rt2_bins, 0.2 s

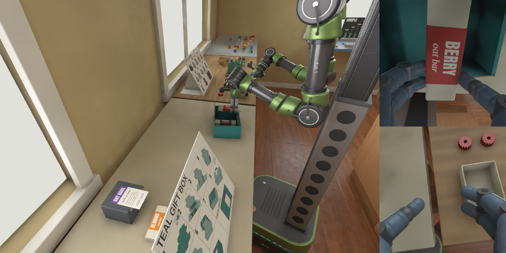R 436 -222 984, 55 15 -82, 26 -97 0, 46, tips 0 -32 145, 12 31 146, -12 31 147. L 376 101 980, 4 -12 -99, 36 -92 13, 35, tips 0 26 145, 12 -27 146, -12 -26 146. Base. Camera 5 1074 1554, 47 -68 -57, -83 -56 -3

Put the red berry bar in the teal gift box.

0 128 128 128 128 128 128 162 128 128 128 128 128 128 128 128 128 120 142 127 131 129 139 213 128 128 128 128 128 128 128 128 128 128 128 128
